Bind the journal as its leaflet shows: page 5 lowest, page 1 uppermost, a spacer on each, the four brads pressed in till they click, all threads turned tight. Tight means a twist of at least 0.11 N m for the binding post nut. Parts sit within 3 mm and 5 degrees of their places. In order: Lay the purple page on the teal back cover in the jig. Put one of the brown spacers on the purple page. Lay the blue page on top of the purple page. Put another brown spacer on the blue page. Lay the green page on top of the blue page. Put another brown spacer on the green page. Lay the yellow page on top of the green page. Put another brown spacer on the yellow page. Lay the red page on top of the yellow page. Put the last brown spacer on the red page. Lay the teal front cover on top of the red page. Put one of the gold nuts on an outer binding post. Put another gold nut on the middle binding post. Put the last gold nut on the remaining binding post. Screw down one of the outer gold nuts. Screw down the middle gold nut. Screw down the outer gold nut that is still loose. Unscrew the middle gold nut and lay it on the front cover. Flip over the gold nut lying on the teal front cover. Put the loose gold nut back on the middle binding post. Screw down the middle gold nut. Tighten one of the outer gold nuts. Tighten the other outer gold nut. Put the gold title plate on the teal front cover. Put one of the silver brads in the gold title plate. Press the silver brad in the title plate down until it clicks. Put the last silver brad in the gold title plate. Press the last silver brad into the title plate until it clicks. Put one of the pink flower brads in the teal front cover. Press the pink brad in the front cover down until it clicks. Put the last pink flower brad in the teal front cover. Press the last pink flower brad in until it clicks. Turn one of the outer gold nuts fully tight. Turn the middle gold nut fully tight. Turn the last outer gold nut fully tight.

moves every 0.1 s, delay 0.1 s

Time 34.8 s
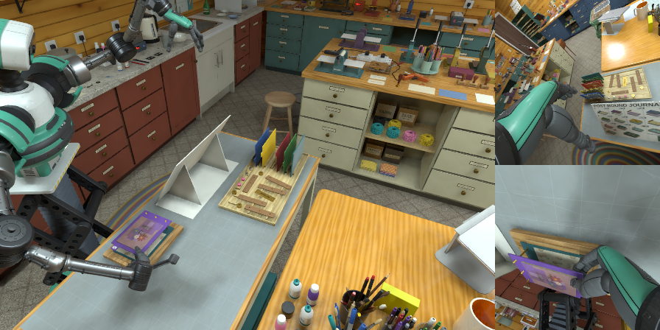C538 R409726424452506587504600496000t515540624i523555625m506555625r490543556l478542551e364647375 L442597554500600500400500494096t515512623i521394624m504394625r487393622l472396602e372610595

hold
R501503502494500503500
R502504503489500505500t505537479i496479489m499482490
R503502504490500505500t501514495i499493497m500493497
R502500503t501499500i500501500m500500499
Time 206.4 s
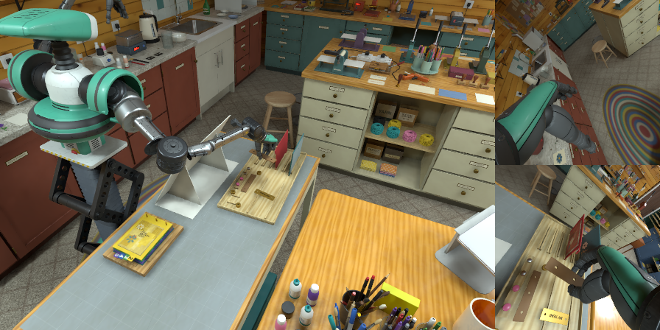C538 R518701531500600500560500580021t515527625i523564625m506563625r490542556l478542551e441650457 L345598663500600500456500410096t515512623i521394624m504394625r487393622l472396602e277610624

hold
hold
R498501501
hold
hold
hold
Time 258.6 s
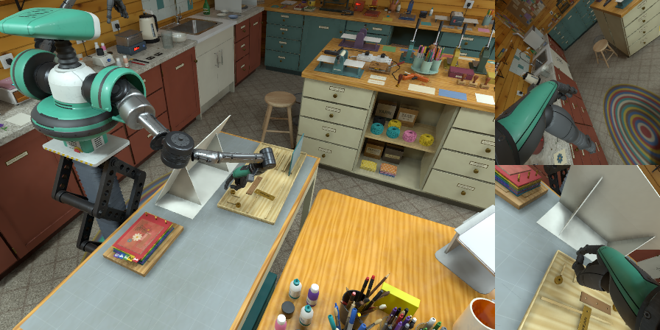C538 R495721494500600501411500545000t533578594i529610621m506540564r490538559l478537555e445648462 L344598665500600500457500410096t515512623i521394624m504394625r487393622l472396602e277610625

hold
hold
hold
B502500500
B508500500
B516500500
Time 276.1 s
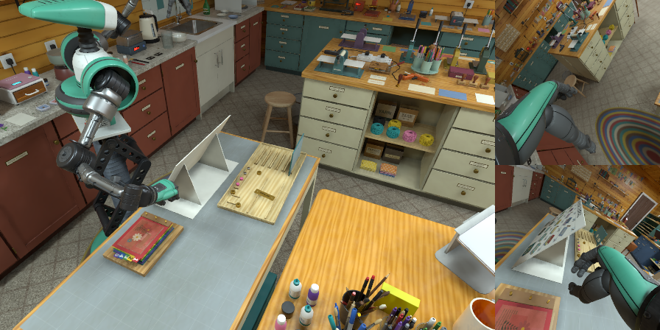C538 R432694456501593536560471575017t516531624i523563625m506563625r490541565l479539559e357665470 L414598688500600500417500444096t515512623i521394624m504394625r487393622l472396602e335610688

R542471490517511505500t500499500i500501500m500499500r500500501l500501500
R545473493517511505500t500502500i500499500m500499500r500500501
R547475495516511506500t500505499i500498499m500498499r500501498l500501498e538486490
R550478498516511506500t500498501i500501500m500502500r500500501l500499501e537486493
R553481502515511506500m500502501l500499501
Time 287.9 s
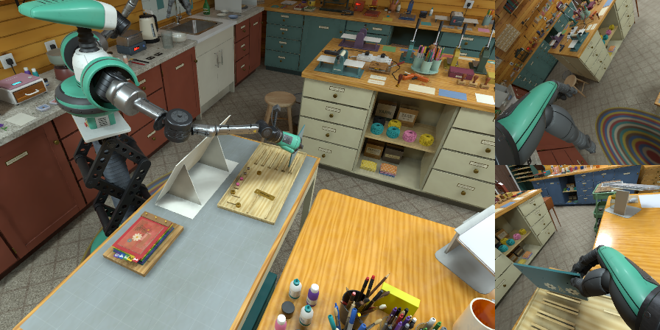C538 R553697547523571567592507461000t515541624i524554625m506554624r490542556l478541551e440648498 L414598688500600500417500444096t515512623i521394624m504394625r487393622l472396602e335610688

B499499499
B495495496
B490490492
B484484488
B480479485
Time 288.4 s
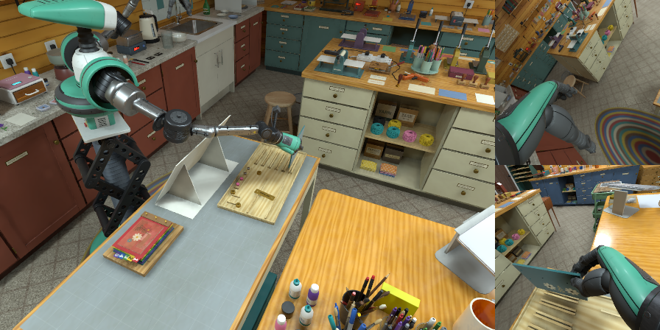C538 R553697543524571567591507460000t515541624i524554625m506555624r490543556l478541551e438648495 L415598686499600499416499445096t515512623i521394624m504394625r487393622l472396602e336610686

B475474481
B471471478
B467468475
B464465473
B463463472
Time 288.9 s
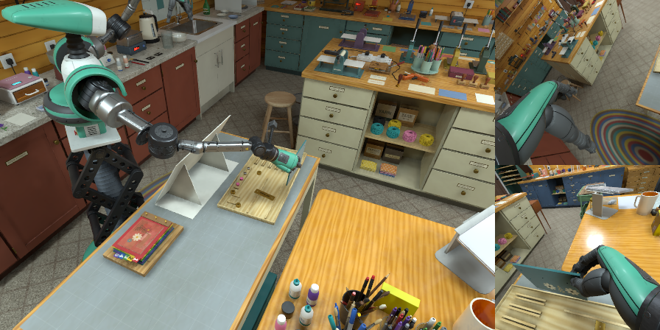C538 R547697510528571565589507454000t515541624i524554625m506555624r490543556l478541551e429648471 L419598662499600500413499451096t515512623i521394624m504394625r487393622l472396602e340610668

B462463472
B462463472
B463464472
B465465473
B468468475
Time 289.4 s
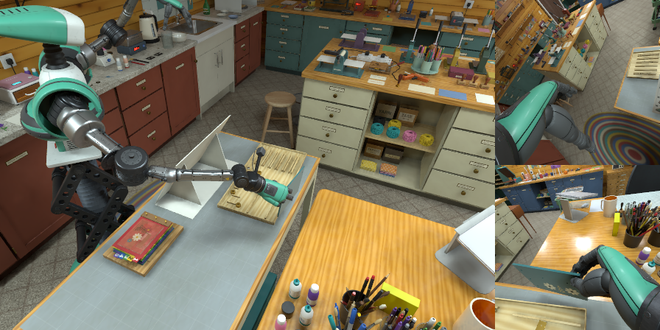C538 R534697464534570562584507446000t515541624i524554625m506555624r490543556l478541551e413648437 L422598628499600500408500460096t515512623i521394624m504394625r487393622l472396602e344610642

B471472479
B475476482
B479480485
B484486488
R493495508 B490491492
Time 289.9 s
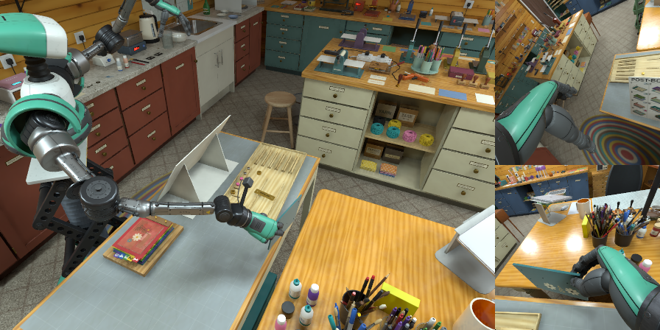C538 R523698430538570560580508440000t515541624i524554625m506555624r490543556l478541551e398646410 L422597601499600501406500466096t515512623i521394624m504394625r487393622l472396602e342611624

R500503505
hold
R505505508i494474485m498477485
R501501509
R496497506500499500500
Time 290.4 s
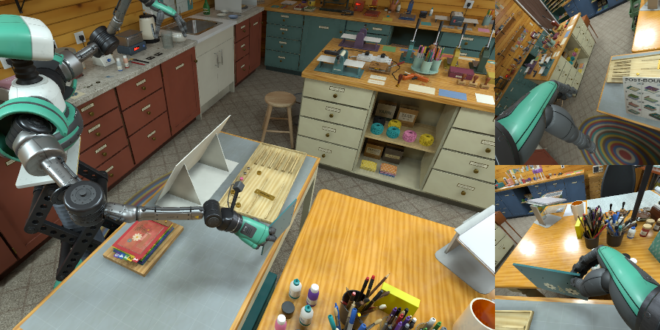C538 R519697424539570559579507439000t515541624i524554625m506555624r490543556l478541551e396647407 L422598597499600501405500468096t515512623i521394624m504394625r487393622l472396602e343611620

hold
hold
hold
hold
hold
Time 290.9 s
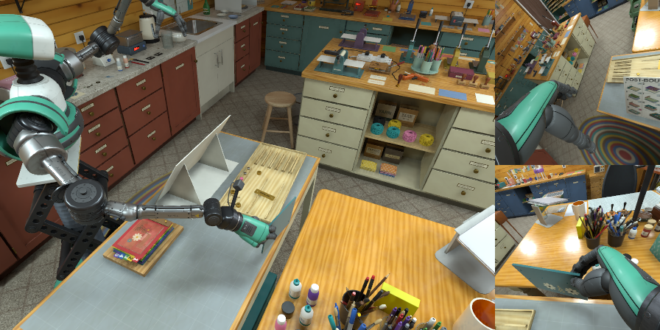C538 R518696425539570560579507439000t515541624i524554625m507555624r490543556l478541551e396647407 L420597597500600500405500468096t515512623i521394624m504394625r487393622l472396602e343611620

hold
R494504500497502493500 L500502503
R488508496494503486500 L499501501
R485511496493503483500e478517487
R486509500494502483500e477530495
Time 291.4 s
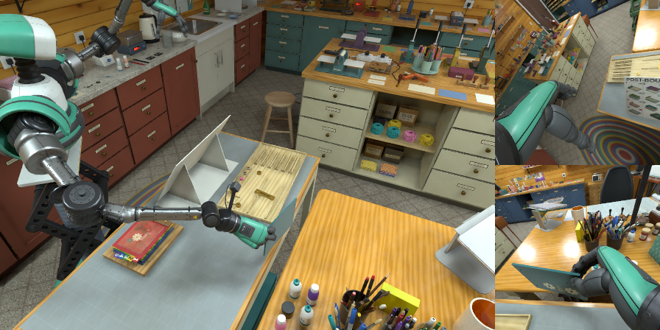C538 R518698423547569556578498437000t515541624i524554625m507555624r490543556l478541551e393648404 L421597598500600500405500468096t515512623i521394624m504394625r487393622l472396602e343611620

R487509502494503484500e476541504
R487508501493504484500
R485507501492506484500
R481508501490508485500
R476507502488510487500
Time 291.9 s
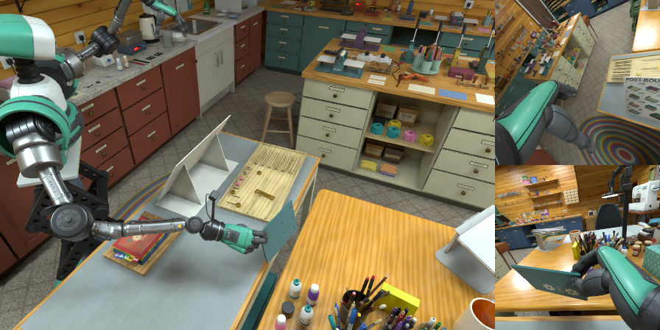C538 R512701421568558545569470434000t515541624i524554625m507555624r490543556l478541551e379668406 L421597598500600500405500468096t515512623i521394624m504394625r487393622l472396602e343611620

R472505505486511491500
R468501508485512495500
R467496510485513500500
R467493511485513505500e477511508
R468490511486512509500e483502496
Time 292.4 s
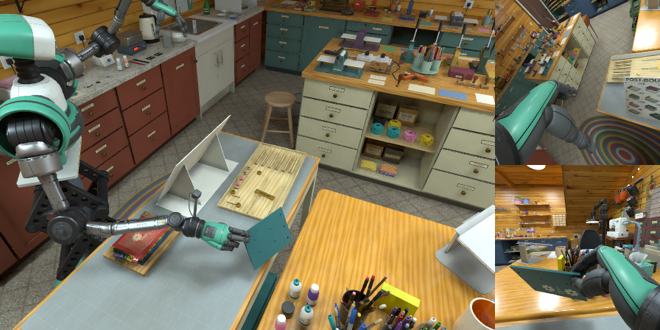C538 R498702420581556517551447433000t515541624i524554625m507555624r490543556l478541551e361689424 L421597597500600500405500468096t515512623i521394624m504394625r487393622l472396602e343611620

R469489511488511511500t507545468e487499491
R470487511489510513500e492497491
R470485510489510515500e496497492
R470483508490509516500e499496493
R470481506491509516500e502496493
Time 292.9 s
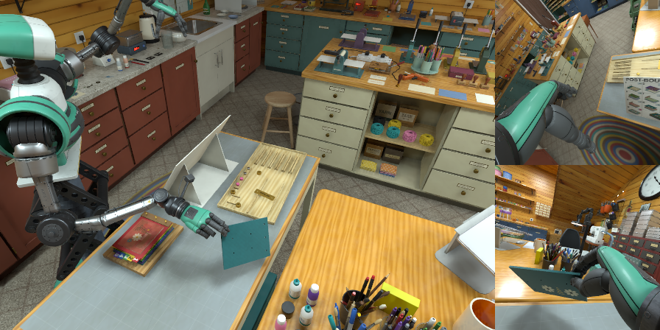C538 R481696421569571488549442435000t515541624i524554625m507555624r490543556l478541551e354690422 L421597597500600500405500468096t515512623i521394624m504394625r487393622l472396602e343611620

R470479504491509517500
R469475502492508518500
R468471500494507519500
R471475496500504516500
R478488493508499510500
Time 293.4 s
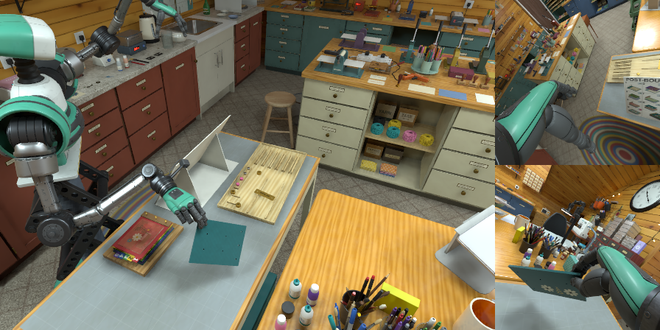C538 R464685419544584468554447435000t515542624i524554625m507555625r490543556l478541551e356689420 L421597598500600500405500468096t515512623i521394624m504394625r487393622l472396602e343611620

R485502490515495504500
R490509489518493500500e475501496
R493511489519492499500e475501497
R494511489519492499500e478500498
R494511488519492499500
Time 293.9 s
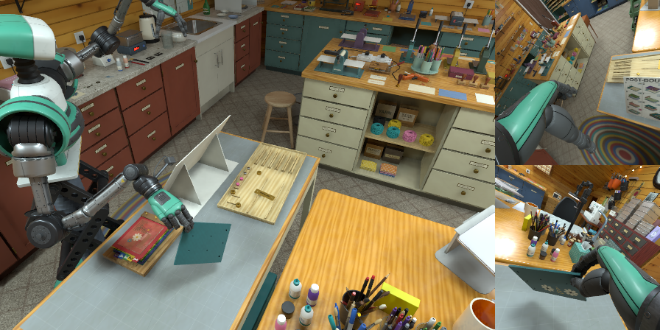C538 R455684414538592492563467430000t515542624i524554625m507555625r490543556l478541551e348689419 L421597597500600500405500468096t515512623i521394624m504394625r487393622l472396602e343611620

R493511487518492500500
R492511487518491500500
R492510487518491501500
R492510487518490502500e493493487
R492509487518490503500e496490483
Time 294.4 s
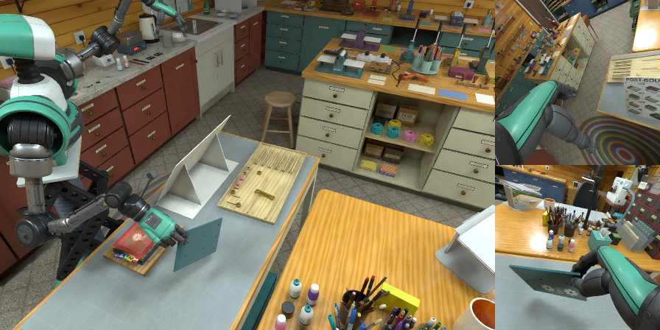C538 R452689408537589527573490433000t515542624i524554625m507555625r490543556l478541551e340689419 L421597598500600500405500468096t515512623i521394624m504394625r487393622l472396602e343611620

R491509486517490503500e500490483
R490508486517490504500e506492486
R488509487517489506500
R488508487516489507500
R487508487515489508500
